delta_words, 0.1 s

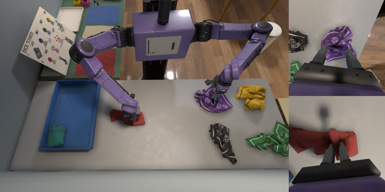R -83 944 288, 0 100 0, 99 0 14, 20. L 407 825 408, 0 100 0, 5 0 100, 61. Base. Camera 1757, -1 91 42, 100 1 0

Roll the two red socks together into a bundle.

R left 5 near 1 tipaway 0 open 10 L right 0
